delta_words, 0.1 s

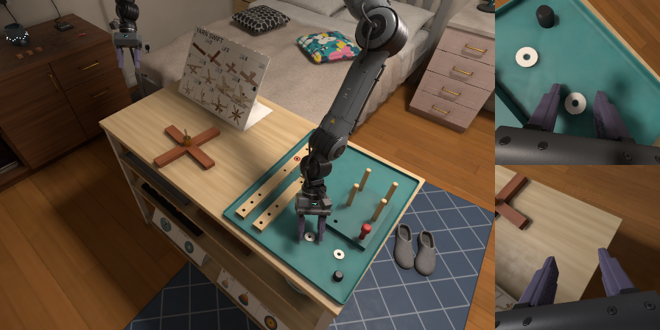R -481 640 1139, -3 79 -61, -100 0 5, 56. L 184 802 458, -2 83 -56, -100 0 4, 47. Base. Camera 825, 0 74 68, 100 0 0

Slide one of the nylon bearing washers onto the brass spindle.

R right 0 L right 0 close 40 B500500500
